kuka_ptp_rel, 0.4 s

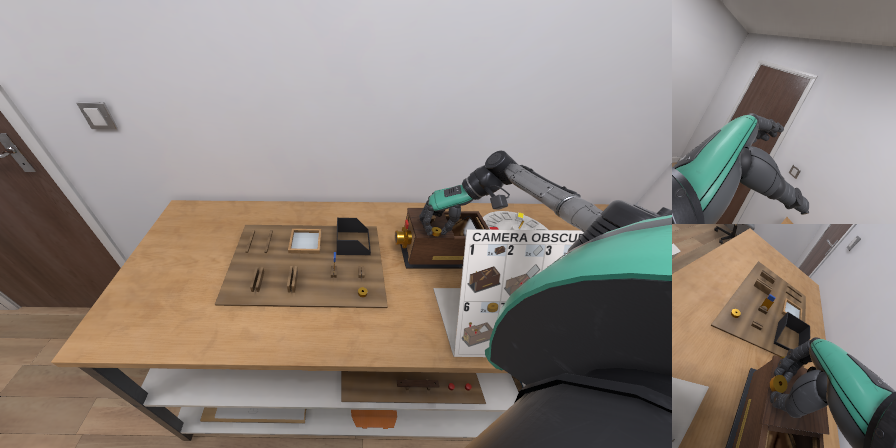R joints 30 64 -28 48 107 -72 -84, 436 -562 147, 0 0 -100, 68 73 0, 19, tips 15 26 125, 24 61 126, 7 60 126, -10 40 66, -22 39 60. L joints 21 43 54 115 82 -73 47, 381 459 681, 69 -71 -15, -69 -58 -44, 96, tips 15 12 123, 21 -106 124, 4 -106 125, -13 -107 122, -28 -104 102. Torso joints 421. Base. Head -30 41. Camera 76 -42 668, 65 -37 -66, -50 -87 0

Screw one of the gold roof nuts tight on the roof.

R: PTP_REL {A1 -16.68, A2 9.24, A3 3.71, A4 17.15, A5 3.32, A6 21.13, A7 25.35}
R: GRIP(1.6)
R: SET_thumb({thumb_x 1.5, thumb_y 14.8, thumb_z -4.0})
R: SET_index({index_x -1.0, index_y -5.6, index_z -1.9})
R: SET_middle({middle_x -0.8, middle_y -3.8, middle_z -2.1})
R: SET_ring({ring_x 0.0, ring_y 0.0, ring_z -2.8})
R: SET_little({little_x 0.8, little_y 0.0, little_z -3.1})
L: PTP_REL {A1 0.01, A2 0.00, A3 -0.05, A4 -0.08, A5 -0.01, A6 0.04, A7 -0.06}
